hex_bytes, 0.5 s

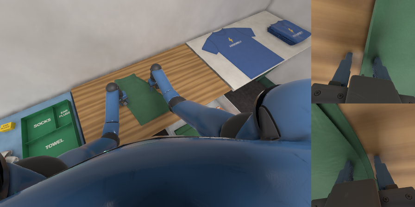R -17 798 525, -8 100 -4, 86 9 49, 45. L -249 798 391, 8 100 5, 86 -10 49, 45. Base. Camera 973, 0 90 43, 100 0 0

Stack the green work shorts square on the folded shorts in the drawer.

7FC7CE8068578007FEAE080A83D81479A8097F3A7F800800800
